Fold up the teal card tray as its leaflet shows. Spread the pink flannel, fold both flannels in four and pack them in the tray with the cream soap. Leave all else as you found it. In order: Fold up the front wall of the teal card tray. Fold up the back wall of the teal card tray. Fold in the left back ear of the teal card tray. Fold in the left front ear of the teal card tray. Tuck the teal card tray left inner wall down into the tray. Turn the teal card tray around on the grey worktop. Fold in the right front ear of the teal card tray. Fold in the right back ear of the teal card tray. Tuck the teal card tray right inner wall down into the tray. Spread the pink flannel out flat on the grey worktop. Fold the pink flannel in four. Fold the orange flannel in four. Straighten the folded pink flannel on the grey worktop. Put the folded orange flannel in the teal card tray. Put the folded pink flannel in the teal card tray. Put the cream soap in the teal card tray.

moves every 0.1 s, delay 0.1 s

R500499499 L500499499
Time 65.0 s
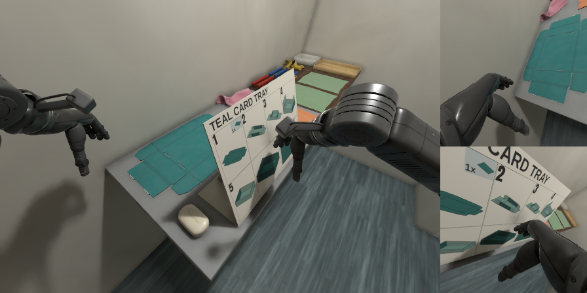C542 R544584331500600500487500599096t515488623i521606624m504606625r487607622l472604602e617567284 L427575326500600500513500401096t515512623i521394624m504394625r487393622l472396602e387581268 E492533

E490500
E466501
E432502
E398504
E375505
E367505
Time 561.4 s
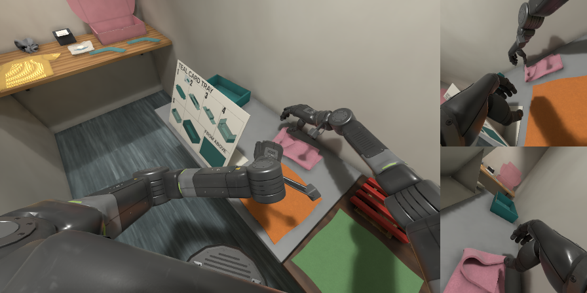C553 R572638386479593532448462577043t515518625i521576626m504576626r487576622l472578610e602590277 L537623327502596528462527411040t515481624i521426625m504425625r487425621l473424609e454613302 E514552

R523491457502497502500t501505499i500497499m500498499r500498500l500499500
R523495456502496502500t500502500i500497500m500498500r500497500
R522501455503496502500t501505499m500498499r500498500l500498500
R522505455503497502500t500501500m500498500r500498500l500499500e521504457
R522509455503497502500t500504500i500498500l500497500
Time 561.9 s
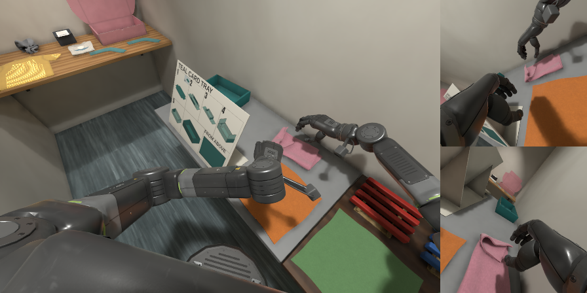C553 R583635366475591534446458572036t515522624i521572625m504573625r487573622l472576610e616592258 L537623327502596528462527411040t515481624i521426625m504425625r487425621l473424609e453613303 E514552

R521511457502497503500t500509499i500495499m500497500r500499500
R517517458502497503500t500501500i500498500m500500501r500499500
R514520461503497503500t500497500i500501500m500499500
R510522468
R506518477502499501500
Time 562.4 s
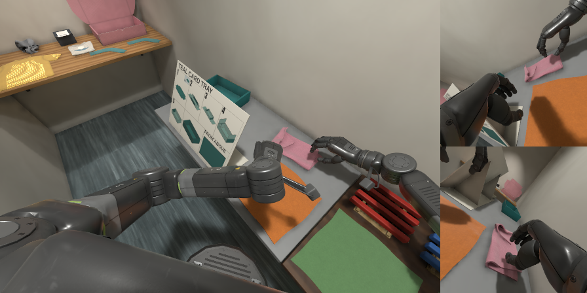C553 R592642346469588537444452568029t515526624i521569625m504571626r487571622l472574610e622595239 L537623327502596528462527411040t515481624i521426625m504425625r487425621l473424609e453613303 E514552

R502511488
hold
hold
hold
R498499504498498498500m500501500
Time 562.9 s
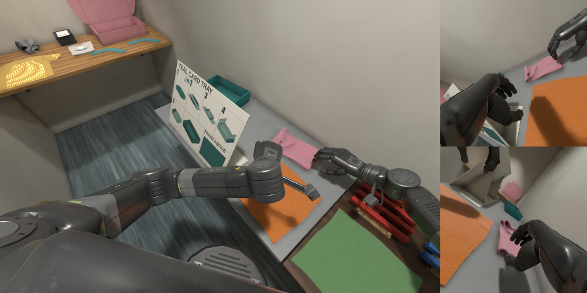C553 R594647340468587539444450566033t515523624i521571625m504570625r487571622l472574610e621598233 L537623327502596528462527411040t515481624i521426625m504425625r487425621l473424609e453613303 E514552

R498499508496497495500t500498500i500501500m500502500r500501500l500501500
R498498514494495492500
R498498517493494490500i500502500m500502500r500502500l500502500
R498498519492493489500
R499500519492493488500t500499500e498485534
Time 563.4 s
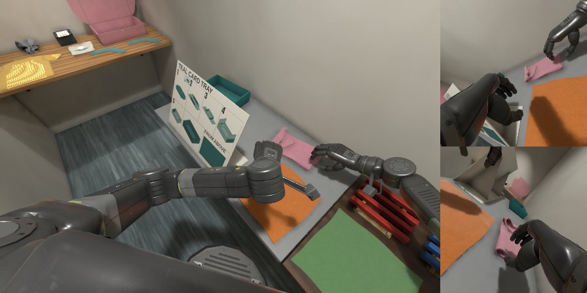C553 R594648344474592531436460566036t515521624i521572625m504572625r487572622l473575610e621595241 L537623327502596528462527411040t515481624i521426625m504425625r487425621l473424609e453613303 E514552

R500501519492494487500r500501500e496485534
R500502518492495487500
R501504518492495487500
R502506518493495487500
R501507515494496488500
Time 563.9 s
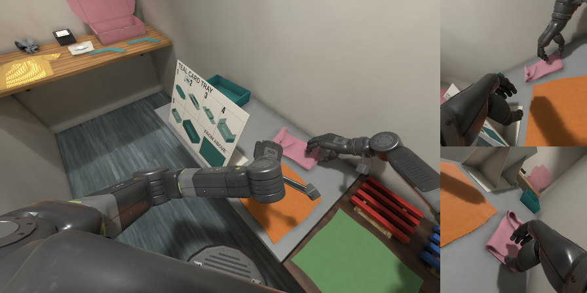C553 R595649353491598515424483562037t515521624i521573625m504573625r487574622l473576610e618589258 L537623327502596528462527411040t515481624i521426625m504425625r487425621l473424609e453613303 E514552

R501505511495497491500
R500503505
R500499502
hold
hold
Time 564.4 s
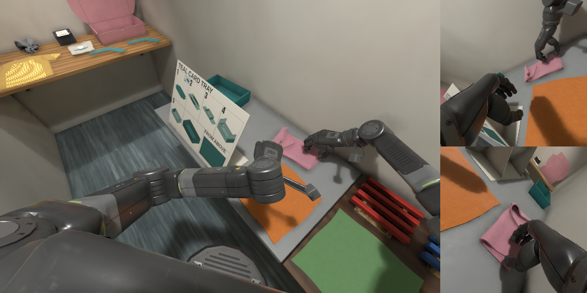C553 R596652357503600508420497560037t515521624i521573625m504573625r487574622l473576610e613587267 L537623327502596528462527411040t515481624i521426625m504425625r487425621l473424609e453613303 E514552

hold
R498501500
R498502500
R498504499501500500500
R499505499
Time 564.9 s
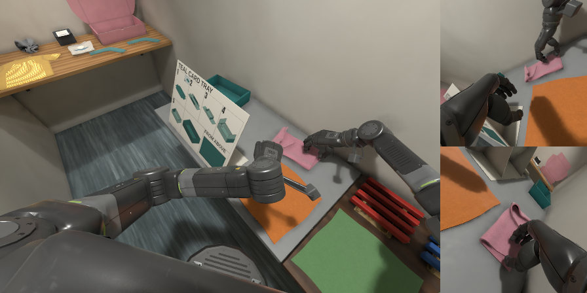C553 R596653358503600509420497560037t515521624i521573625m504573625r487574622l473576610e613587267 L537623327502596528462527411040t515481624i521426625m504425625r487425621l473424609e453613303 E514552

R499507499501500501500
R499507500
R499505500
R499503500
R498501500501500501500
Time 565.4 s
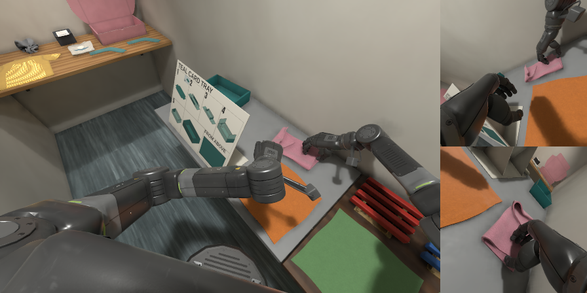C553 R596656358502600510420496560037t515521624i521573625m504573625r487574622l473576610e612589267 L537623327502596528462527411040t515481624i521426625m504425625r487425621l473424609e453613303 E514552

Rt500502500i500498500m500498500r500498500l500499500
R498499500t500505500i500497500m500499500r500494500l500495500
R497499501t501517497i500491499m500496499
R497499501t503529491i500485496m500492498r500495500l500495500
R497498501t503531488i500482495m500490497r500496500l500496500
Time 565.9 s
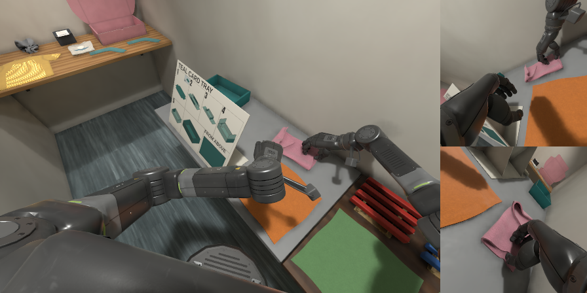C553 R595656358500599510420494559023t515531623i521568625m504570624r487569622l473571610e611590267 L537623327502596528462527411040t515481624i521426625m504425625r487425621l473424609e453613303 E514552

R497498501t503522491i499486496m500490498r500495500l500495500
R497498501t501511496r500495500l500494500
Rt501507498i499491498m500497500r500496500
Rt501502500i500493499m500498500r500496500l500496500
Rt500499502i500495500m500498501r500496500l500496500
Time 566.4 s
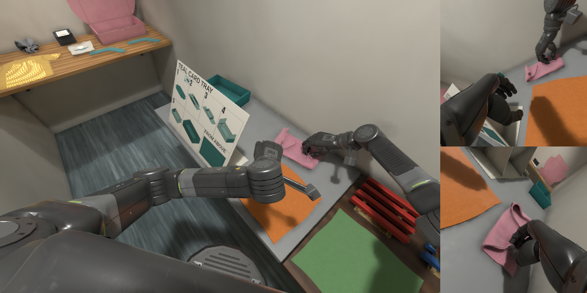C553 R595656359501599510420494559002t516544619i520562624m504562623r487562622l473564610e611590268 L537623327502596528462527411040t515481624i521426625m504425625r487425621l473424609e453613303 E514552

Rt500496503i500497500m500499501
Rt500495503r500497500l500497500
Rm500499500r500497500l500497500
Rt500497501
Rt500497500i501499500r500498500
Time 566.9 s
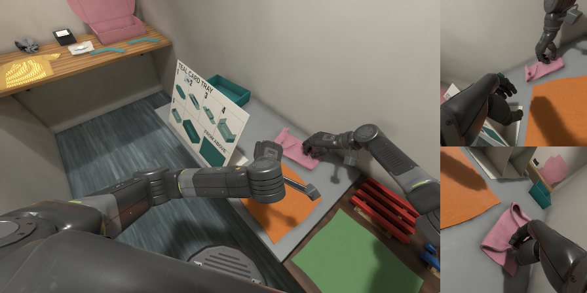C553 R595656359501599510420494559007t516539623i520560625m504561624r487557622l473559610e611590268 L537623327502596528462527411040t515481624i521426625m504425625r487425621l473424609e453613303 E514552

Rt499497500
Rt500498501i500500501
R498499500t500502500i500499500m500499500
Rt501507498i500497499m500498500
Rt501516495i500492497m500495499r500499500l500499500
R498499500t503524489i499487495m500493497
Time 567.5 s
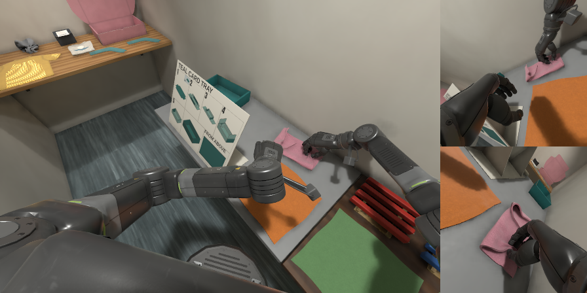C553 R594656359501599510420494559006t516537623i521558625m504559624r487556622l473558610e610590268 L537623327502596528462527411040t515481624i521426625m504425625r487425621l473424609e453613303 E514552

Rt503528486i499484494m501492497
Rm501492497r500499500l500499500
hold
Rt503528486i498483493m500491497r500499500l500498500
Rr500498500
Rt504529485
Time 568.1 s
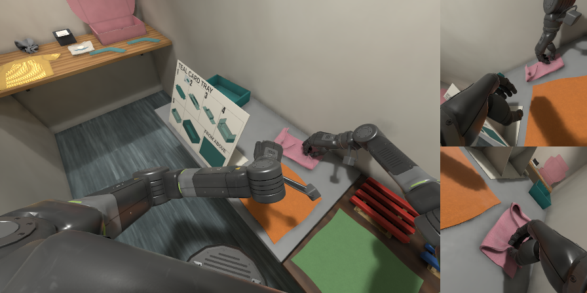C553 R594656359501599510420494560002t516541623i521557625m504558625r487554622l473556610e610590268 L537623327502596528462527411040t515481624i521426625m504425625r487425621l473424609e453613303 E514552

Ri501482493m501491496l500499500
Rt505529485
hold
Rm500490496r500499500l500499499
hold
Rl500499500
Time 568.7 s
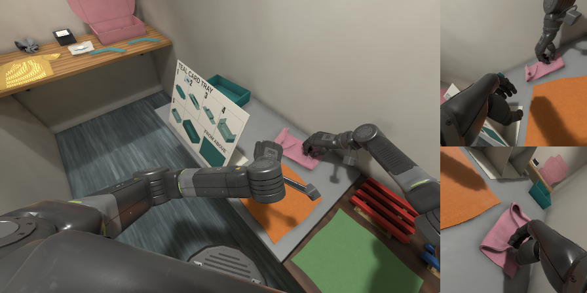C553 R594656359501599510420494560001t516540623i522557625m504557625r487552622l473554609e610590268 L537623327502596528462527411040t515481624i521426625m504425625r487425621l473424609e453613303 E514552

Rt503530485i498482492
hold
hold
R499498499m501491496r500499500l500499500
R499496498
R499493497500501500500t501530484
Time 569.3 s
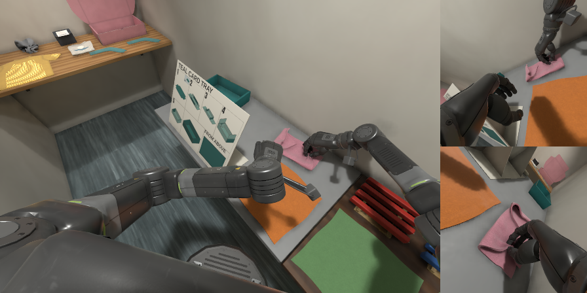C553 R594656359501599510420494560000t518541623i526557625m503555624r487551622l473553609e610590268 L537623327502596528462527411040t515481624i521426625m504425625r487425621l473424609e453613303 E514552

R499491496500502501500i494481492
R499490496500503501500
R499489495500503501500
R500490496m501491496
R499492496500501501500
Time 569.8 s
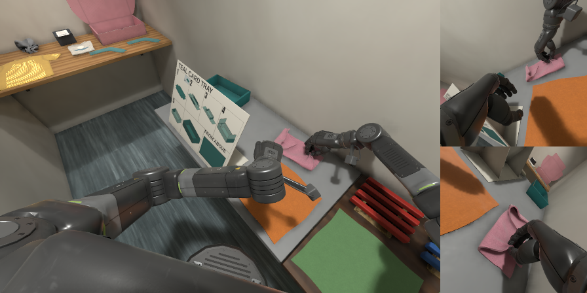C553 R594653358500599510422493562000t516542623i521557625m503555625r487551622l473552609e613589265 L537623327502596528462527411040t515481624i521426625m504425625r487425621l473424609e453613303 E514552

R499494498
Ri498480491
hold
hold
hold
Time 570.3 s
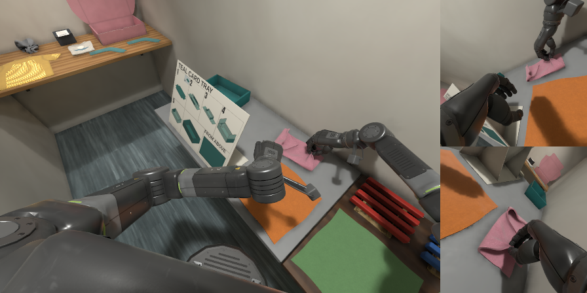C553 R594651357499599510423493563000t515542623i517557625m503554624r487551622l473552609e615588264 L537623327502596528462527411040t515481624i521426625m504425625r487425621l473424609e453613303 E514552

hold
R499495499500501500500
R498491498499502500500
R498487498499503500500
R497485497499503500500
R497485497500504500500
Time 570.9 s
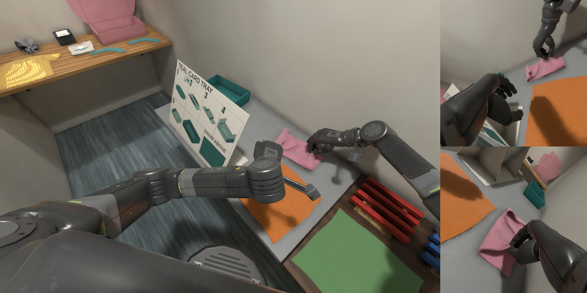C553 R594648357499600509424493565000t515542623i517557625m503555624r487551622l473552609e616587263 L537623327502596528462527411040t515481624i521426625m504425625r487425621l473424609e453613303 E514552

R497487496500504500500e508492494
R497491496500504501500
R498493496499504501500
R498497494499504501500
R500498492499505500500
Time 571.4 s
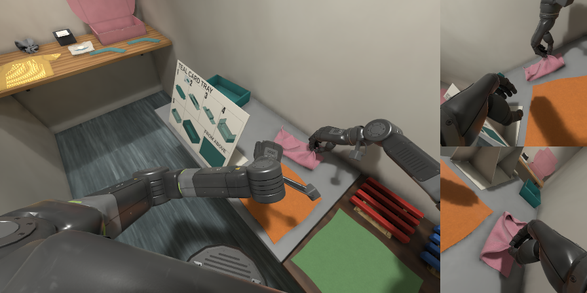C553 R593644355498600508429493570000t515542623i517557625m503555625r487551622l473552609e619584261 L537623327502596528462527411040t515481624i521426625m504425625r487425621l473424609e453613303 E514552

R503501489498505500500
R504502489498505500500
R504504490498504500500
R503505492499503499500
R502507494499502499500
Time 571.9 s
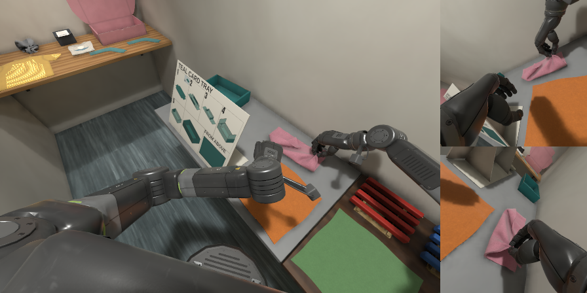C553 R595645351499600506434495575000t515542623i517557625m503555625r487551622l473552609e622584256 L537623327502596528462527411040t515481624i521426625m504425625r487425621l473424609e453613303 E514552

R502509495499502499500
R501509496
R500507497500501499500
R500503499500501499500
R499500499
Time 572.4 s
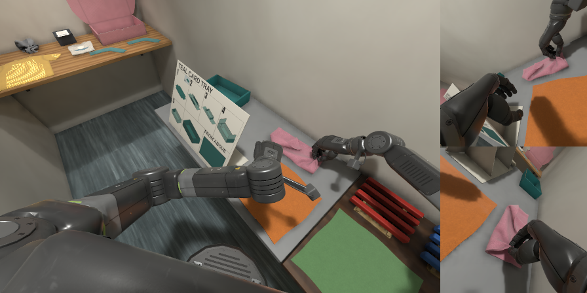C553 R596649349500600505436496577000t515542623i517557625m503555625r487551622l473552609e622585255 L537623327502596528462527411040t515481624i521426625m504425625r487425621l473424609e453613303 E514552

hold
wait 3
R499500500
R499502501
R498504503499500500500
R499506504499500499500
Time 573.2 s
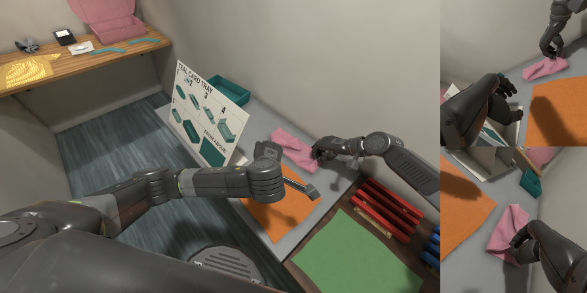C553 R596650349501600505437497577000t515542623i517557625m503555625r487551622l473552609e621585255 L537623327502596528462527411040t515481624i521426625m504425625r487425621l473424609e453613303 E514552

R499507504499499499500
R498507503499499499500
R498507503
R498507504499500499500
R499506503
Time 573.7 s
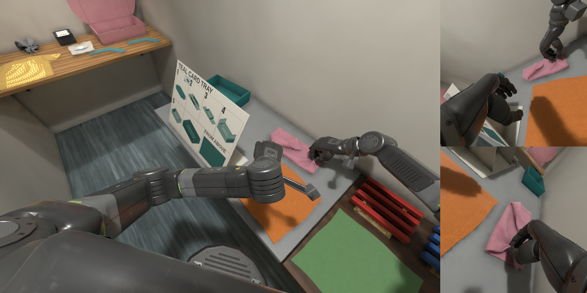C553 R596654351502600503436499577000t515542623i517557625m503555624r487551622l473552609e619587258 L537623327502596528462527411040t515481624i521426625m504425625r487425621l473424609e453613303 E514552

R499504502500499499500t505529485
R500502500499499498500t503522490i503484494m501494497r500501500l499501500
R500500499t501506498i503493498m501500500r500506500l499506500
R501499497498501498500t500494501i503501500m501504501r500508500l500505500
R501500496t499494502l500506500
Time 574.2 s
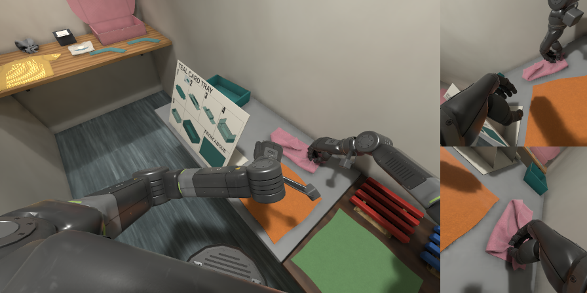C553 R596656352503600502435501576000t516541623i519557625m504555625r487551622l472553609e617588260 L537623327502596528462527411040t515481624i521426625m504425625r487425621l473424609e453613303 E514552

R501499496498500499500t498489501i501505499m500508500r500507500l501507500
R501499497t499493501i501503500m500505501r500503500l500505500
R501499497499500499500t500493500i500507500m500509500r500506500l500507500
R501499497499500498500t500498500r500503500l500504500
R500499497t500496500i500508500m500510500r500506500l500506500
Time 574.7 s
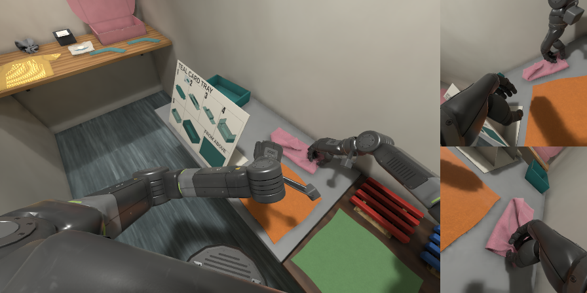C553 R597656351505600499436504576017t515530625i521562625m504562625r487561622l473563609e618587260 L537623327502596528462527411040t515481624i521426625m504425625r487425621l473424609e453613303 E514552

R500498497499500499500t500498500i500505500r500503500l500503500
R501498497499500499500t500495500i500508500m500510501r500506500l500506500
R501498497498500499500r500504500l500503500
R501499498t500494500i500507500m499509501r500506500l500506500
R501499498499500499500
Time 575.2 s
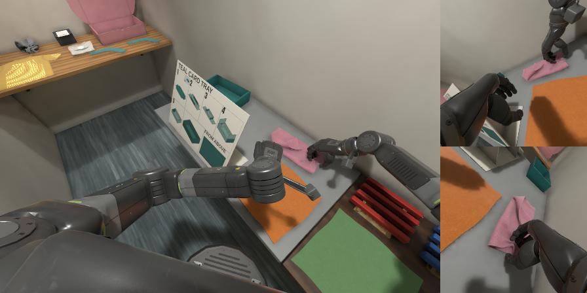C553 R598656349507600497436507576033t515525625i521573625m504573625r487569622l473571609e619586260 L537623327502596528462527411040t515481624i521426625m504425625r487425621l473424609e453613303 E514552

R501498497499500498500t500494500i500506499m499507500r500505500l500506500
R501498497m500506500r500504500
R501498497498500499500t500495500i500506500m500507500r500505500l500505500
R501499497i500503500
R500499498499500499500m500503501
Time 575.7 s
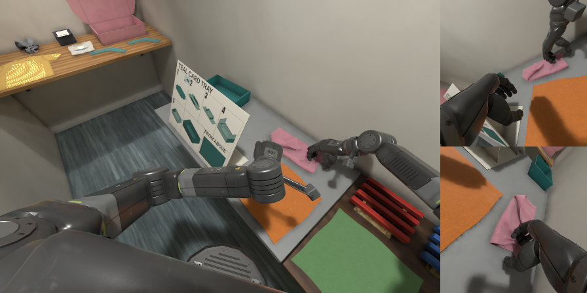C553 R599655348509600495436509576047t515518625i521581624m504581625r487576622l473578610e619586260 L537623327502596528462527411040t515481624i521426625m504425625r487425621l473424609e453613303 E514552

Ri500499501m500501501
Ri500497501m500499501
Rm501498501
Ri500496500
Rm501498500
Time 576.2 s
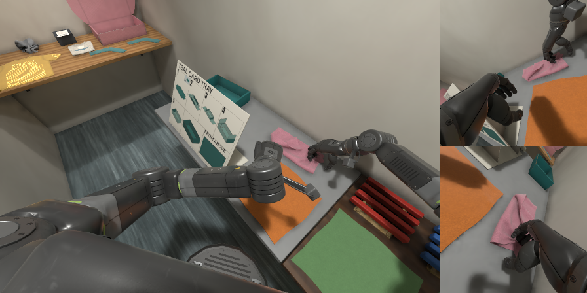C553 R599655348509599495436510576049t515516625i521580626m504581626r487578622l473580610e619585260 L537623327502596528462527411040t515481624i521426625m504425625r487425621l473424609e453613303 E514552

R499499499i500497500m500498500
R499497499i499497500m500498500
R499495500m500498500
R498493500m500498500
R498492501
R498492501i501501500
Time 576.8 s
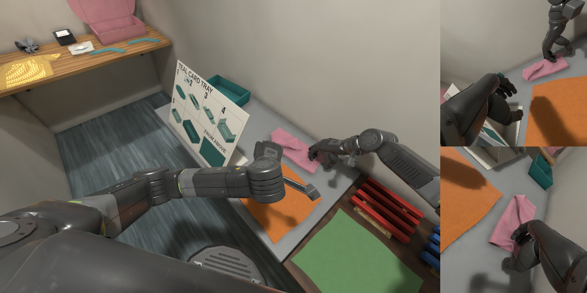C553 R599654348509599494436511576046t515516625i520577625m504578626r487578622l473580610e619585260 L537623327502596528462527411040t515481624i521426625m504425625r487425621l473424609e453613303 E514552

R498492501
R498493500
Re502495501
hold
hold
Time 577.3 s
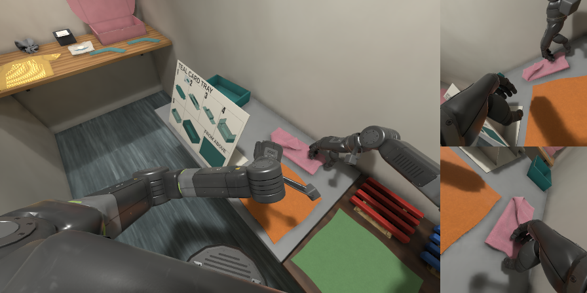C553 R599652348510599494436511576046t515516625i521578626m504577626r487578622l473580610e620584260 L537623327502596528462527411040t515481624i521426625m504425625r487425621l473424609e453613303 E514552

hold
R499500499501500501500m500501500
R499501499502500502500
R499504499503500504500
R499505499505499504500
R499506499505499505500
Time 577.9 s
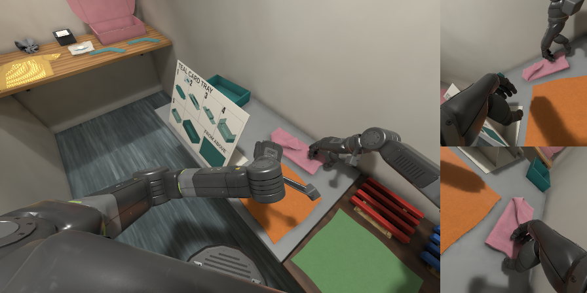C553 R599652348507600496435507576047t515516625i521578626m504578626r487578622l473580610e620584259 L537623327502596528462527411040t515481624i521426625m504425625r487425621l473424609e453613303 E514552

R499506499505499505500
R499506500505499505500
R498506499505499505500
R499505499505500504500
R499503499504500503500
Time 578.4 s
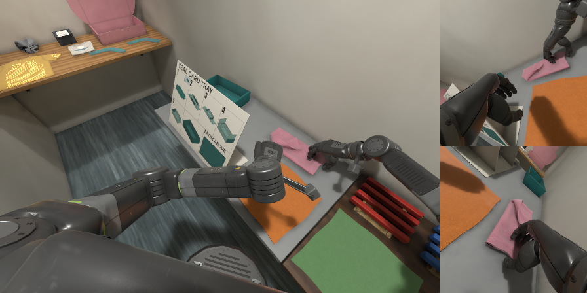C553 R598656349498600505434495575047t515516625i521578625m504578626r487578622l473580610e620588256 L537623327502596528462527411040t515481624i521426625m504425625r487425621l473424609e453613303 E514552

hold
R499500500t500502500i500498500m500497500r500498500l500499500
R498500501t501506499i500497499m500498499r500494500l500494500
R497499501500500501500t500502500i500498500m500498500r500498500l500499500
R497499501t500504500i500498500r500495500l500496500
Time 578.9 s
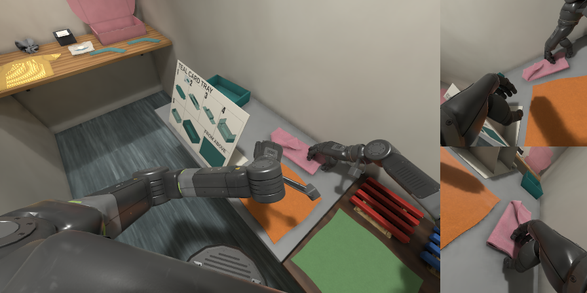C553 R598657349495600508434491575044t515518624i521576625m504577625r487576622l473579610e619590255 L537623327502596528462527411040t515481624i521426625m504425625r487425621l473424609e453613303 E514552

R498499501501500501500t501515497i500492499m500495499r500496500l500496500
R497499501502500501500t502529492i499485497m500492498r500495500l500494500
R497500501t503533488i499481495m500489497r500496500l500495500
R497499501501500501500i499485496m500490498r500495500l500495500
R497499502501500501500t502513495i500489497m500492499r500494500l500494500
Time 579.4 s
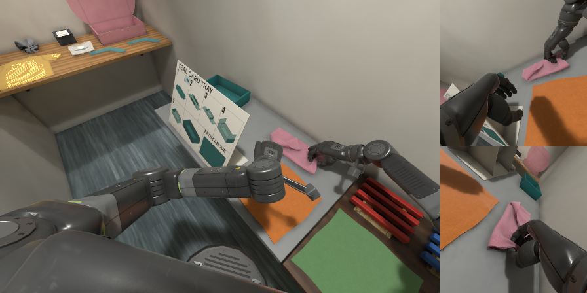C553 R597657350493599510435488575007t517544618i520563623m504568623r487569622l473572610e619591255 L537623327502596528462527411040t515481624i521426625m504425625r487425621l473424609e453613303 E514552

R497499501502500502500t502512495i500487497m500494500r500495500l500494500
R497499501503500502500t502514494i500486496m500495499r500495500l500495500
R498499501t502515493i500485496m500494499r500496500l500495500
R498499501502500501500t502516493i499485495m500494499r500496500l500496500
R497499502t502517492i499484495m500494499r500497500l500497500
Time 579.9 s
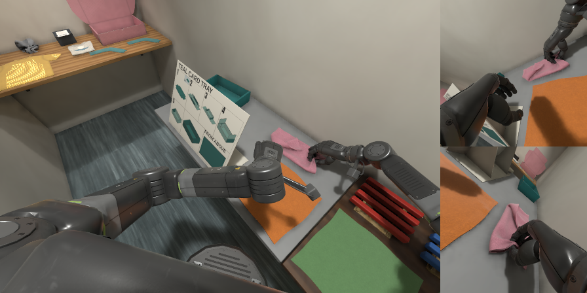C553 R596657351491599513435484574001t517545619i521562624m504561623r487562622l473564610e618592255 L537623327502596528462527411040t515481624i521426625m504425625r487425621l473424609e453613303 E514552

R497500502t502518491i499483494m500494498r500497500l500497500
R497500502t502519491i499482494m500493498r500497500l500497500
R497500501r500497500
R497500501i499482493
R497500502t502521490i500481493m501492497r500498500l500498500
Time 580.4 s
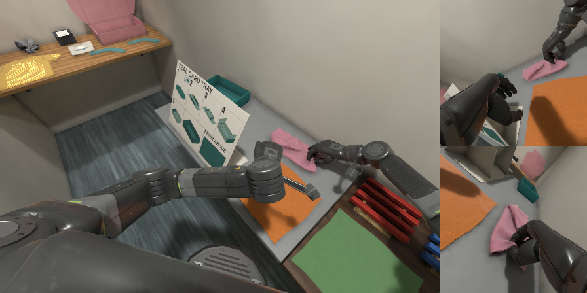C553 R596657352490598514435483574000t517545620i520561625m504558624r487557622l473559610e618592255 L537623327502596528462527411040t515481624i521426625m504425625r487425621l473424609e453613303 E514552

hold
Ri500480493r500498500
Rt502521489m500491497l500499500
Ri499479492l500499500
Rt502522488r500499500l500498500
Rt502523488m501491496r500498500
hold
Ri497479492
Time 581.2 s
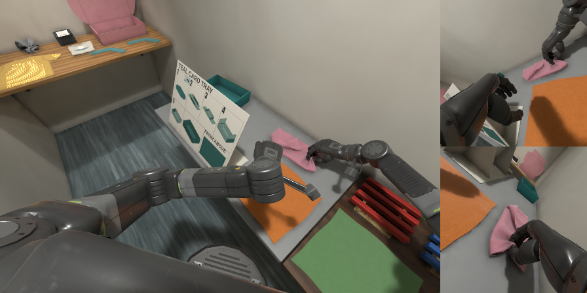C553 R595657353490598514435483574000t518545621i522560626m504557625r487553622l473555610e617593256 L537623327502596528462527411040t515481624i521426625m504425625r487425621l473424609e453613303 E514552

hold
Rl499499500
Rt503524487i500478491
Rm500491496
R499500500r500499500
R499498500499500499500
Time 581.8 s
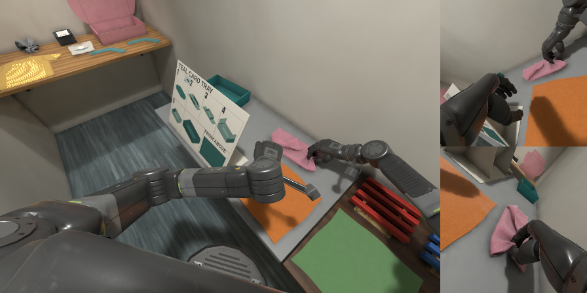C553 R595657353490598514435483574000t515545621i517560626m504556624r487552622l472554610e617593256 L537623327502596528462527411040t515481624i521426625m504425625r487425621l473424609e453613303 E514552

R498495500498500498500
R498491501498500498500
R498489501497500498500
R498488501497500497500
R498488501497500497500
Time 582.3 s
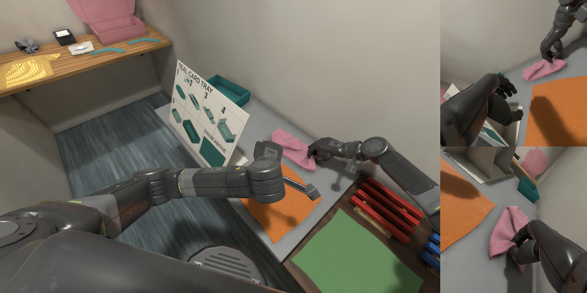C553 R595654353492599511435486574000t515545621i517560626m503556624r487551622l472554610e618591257 L537623327502596528462527411040t515481624i521426625m504425625r487425621l473424609e453613303 E514552

R498488501497500497500
R498489501
R498490500498500498500
hold
R499496500
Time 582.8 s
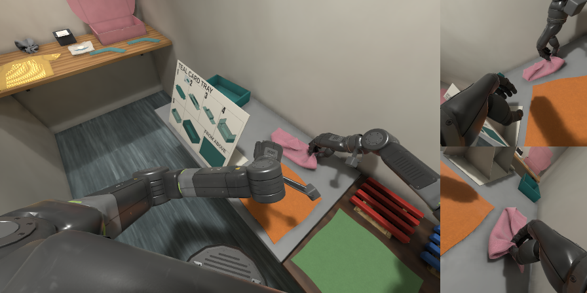C553 R594650353496600507434492575000t515545621i517560626m503556624r487551622l472554610e619587258 L537623327502596528462527411040t515481624i521426625m504425625r487425621l473424609e453613303 E514552

hold
hold
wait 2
R497493500
R496487502499501500500
R495479504e503489504
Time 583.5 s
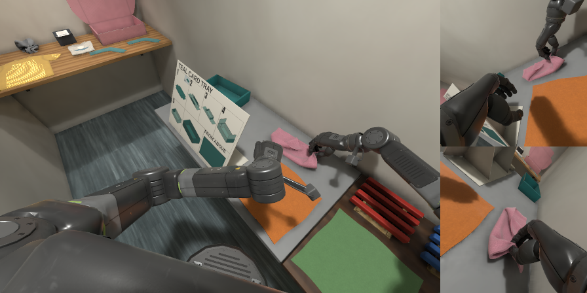C553 R594649353496600506434493575000t515545621i517560626m503556624r487551622l472554610e619587259 L537623327502596528462527411040t515481624i521426625m504425625r487425621l473424609e453613303 E514552

R493474505499501500500e504486505
R492470507499502500500
R491471507
R492471507
R492470507500501500500
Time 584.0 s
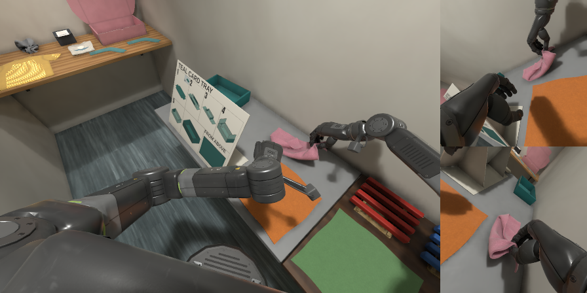C553 R591637356496600505436494577000t515545621i517560626m503556624r487551622l472554610e620581261 L537623327502596528462527411040t515481624i521426625m504425625r487425621l473424609e453613303 E514552

R491470507
R490471508500501500500
R490471508501501501500
R490471509
R490472508501501501500
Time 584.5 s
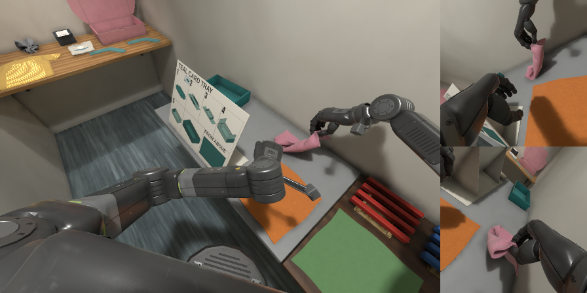C553 R588625360496600505437494577000t515545621i517560626m503556624r487551622l472554610e620576265 L537623327502596528462527411040t515481624i521426625m504425625r487425621l473424609e453613303 E514552

R491472508
R492472507501501501500
R493471507502501501500e499488507
R493470506502500501500e500487504
R494470505502500501500e500487504
